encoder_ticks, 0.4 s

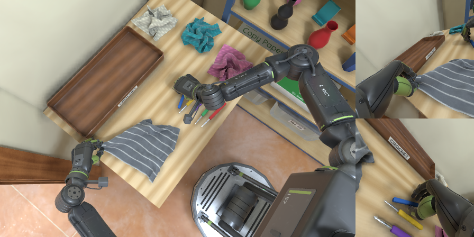R joints 72 44 -87 104 34 -75 69, 549 -194 27, 6 -14 -99, 100 -5 7, 23, tips 15 27 124, 21 65 125, 4 66 126, -13 66 121, -28 68 110. L joints 63 30 -51 52 99 -56 -33, 659 162 60, 0 -40 -92, -77 59 -26, 0, tips 16 -44 122, 21 -57 125, 4 -54 124, -12 -52 122, -27 -54 109. Torso joints 382. Base. Camera 375 97 933, 14 -21 -97, -81 -59 1
2873,2543,1063,3237,2439,1194,2838,23,15,27,124,21,65,125,4,66,126,-13,66,121,-28,68,110,2764,2386,1468,2642,3171,1416,1675,0,16,-44,122,21,-57,125,4,-54,124,-12,-52,122,-27,-54,109,382,0,0,2048

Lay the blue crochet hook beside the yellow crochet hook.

2879,2542,1067,3242,2446,1185,2835,23,15,28,124,21,66,126,4,66,126,-13,67,121,-28,69,110,2764,2386,1468,2642,3171,1416,1675,0,17,-51,119,20,-51,123,4,-53,123,-12,-53,122,-27,-53,109,382,0,0,2048
